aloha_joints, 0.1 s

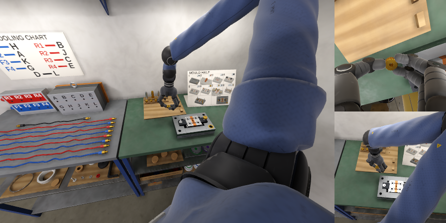R joints -21 132 2 125 -47 17 -70, 570 -508 107, 2 1 -100, -86 -51 -2, 14, tips 0 -20 157, 15 17 160, -15 16 159. Torso joints 664. Base. Head -44 40. Camera 116 -68 609, 55 -52 -65, -69 -72 0
[-0.375, 2.298, 0.030, 2.181, -0.817, 0.298, -1.213, 0.09, 0.000, -0.020, 0.157, 0.015, 0.017, 0.160, -0.015, 0.016, 0.159, 0.664, 0.000, 0.000, 0.000, -0.761, 0.699]

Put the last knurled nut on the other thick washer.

[-0.329, 2.304, -0.016, 2.227, -0.807, 0.294, -1.493, 0.00, 0.000, -0.005, 0.149, 0.015, 0.003, 0.153, -0.015, 0.002, 0.152, 0.663, 0.000, 0.000, 0.000, -0.760, 0.699]
